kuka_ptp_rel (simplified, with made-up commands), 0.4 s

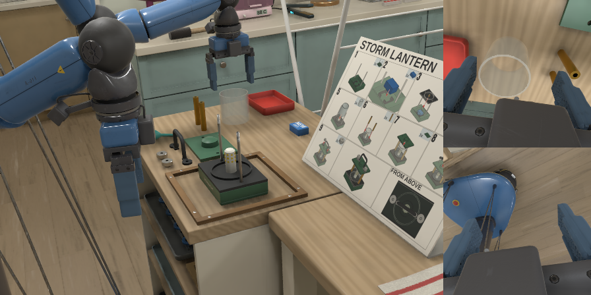R joints 27 -13 128 0 -114 -27, 312 -334 160, 1 -1 -100, 0 -100 1, 94. L joints 10 18 85 0 -102 -86, 537 302 122, 1 1 -100, -97 -25 -1, 94. Torso joints 841. Base. Camera 404 -1068 539, 6 91 -40, 99 -10 -8

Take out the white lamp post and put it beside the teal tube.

R: PTP_REL {A1 -0.14, A2 -0.05, A3 0.08, A4 -0.04, A5 0.00, A6 0.12}
L: PTP_REL {A1 -11.31, A2 -3.03, A3 7.78, A4 0.13, A5 -4.84, A6 11.35}
L: GRIP(53.5)
